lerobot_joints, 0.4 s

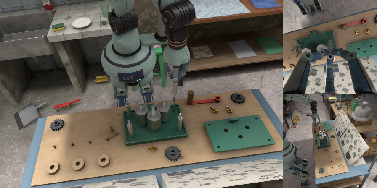R joints -25 7 107 -3 59 -20, 381 174 239, 0 1 -100, 69 72 1, 12, tips 0 -13 146, 12 7 146, -13 7 146. Torso joints 277. Base. Camera 954 20 795, -68 2 -74, 11 99 -8
{"j1.pos": -24.5, "j2.pos": 6.7, "j3.pos": 107.4, "j4.pos": -3.1, "j5.pos": 58.8, "j6.pos": -20.0, "grip.pos": 9, "thumb_x.pos": 0.0, "thumb_y.pos": -13.1, "thumb_z.pos": 146.2, "index_x.pos": 12.4, "index_y.pos": 7.2, "index_z.pos": 146.0, "middle_x.pos": -12.9, "middle_y.pos": 7.5, "middle_z.pos": 146.0, "t1.pos": 277.2, "forward.pos": 0.0, "left.pos": 0.0, "turn_left.pos": 0.0}

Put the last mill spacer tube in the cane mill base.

{"j1.pos": -24.7, "j2.pos": 7.1, "j3.pos": 108.3, "j4.pos": -3.2, "j5.pos": 57.4, "j6.pos": -19.8, "grip.pos": 0, "thumb_x.pos": 0.0, "thumb_y.pos": -5.4, "thumb_z.pos": 142.1, "index_x.pos": 4.1, "index_y.pos": 3.2, "index_z.pos": 142.2, "middle_x.pos": -2.6, "middle_y.pos": 0.8, "middle_z.pos": 140.0, "t1.pos": 277.2, "forward.pos": 0.0, "left.pos": 0.0, "turn_left.pos": 0.0}
